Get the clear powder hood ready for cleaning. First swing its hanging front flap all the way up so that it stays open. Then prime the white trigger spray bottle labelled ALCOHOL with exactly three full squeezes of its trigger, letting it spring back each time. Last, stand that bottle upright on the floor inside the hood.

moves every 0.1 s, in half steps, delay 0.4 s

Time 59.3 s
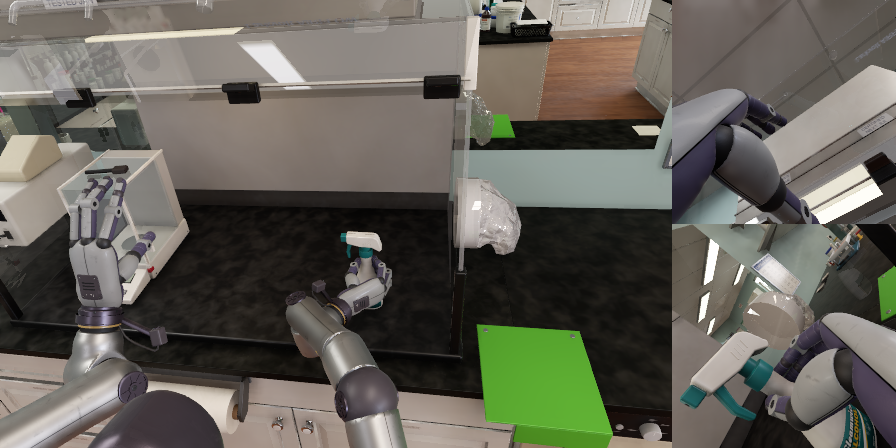C534 R502677474505500600600500495022t517531636i524569638m505570638r486576633 L410590407517474595504597526106t517512636i528385637m506384638r482384634

Rt500493500i501509500m500508500r499508500
Rt499491500i501512500m500511500r499510500
Rt499493500i501509500r499506500
Rr500501500
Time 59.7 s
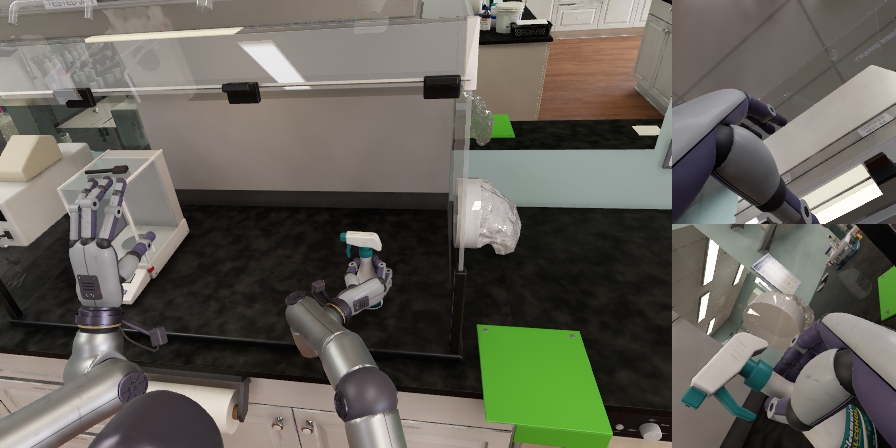C534 R502677474505500600600500495028t517528636i524572638m506573638r486578633 L410590407517474595504597526106t517512636i528385637m505384638r482384634

Rr500498500
Rr500497500
R500500488
R499500465
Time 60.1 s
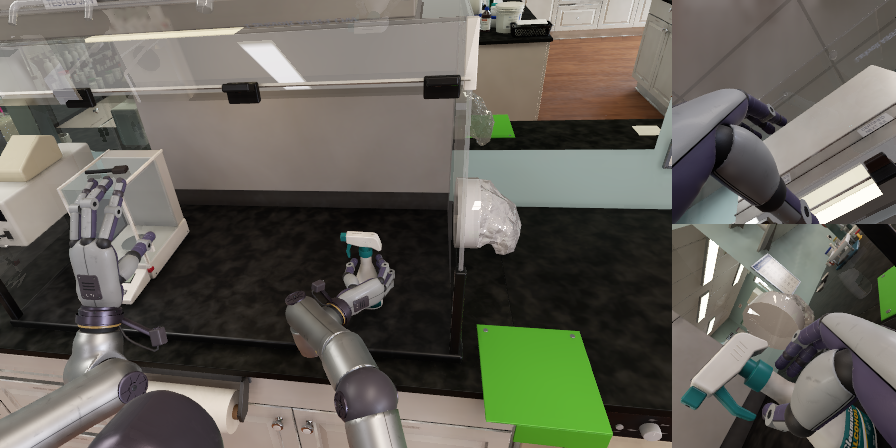C534 R502677474505500600600500495047t517520636i525583638m505583638r485587633 L410590407517474595504597526106t517512636i528385637m505384638r482384634

R495498438
R493496416
R489490407
R487482403
